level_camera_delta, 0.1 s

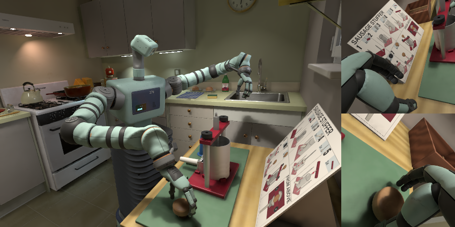R 9 397 438, 0 100 0, 65 0 -76, 70, tips 12 -2 104, 17 80 105, 4 80 105. L 341 187 909, -33 94 -9, -27 0 96, 39, tips 13 -13 104, 18 -65 106, 4 -65 105. Base. Camera 448, -2 28 96, 100 6 0

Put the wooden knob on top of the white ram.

R500505500500500500499t500500500i500500500m500500500 L500500500500500500501t500500500i500499500m500499500 B500500500
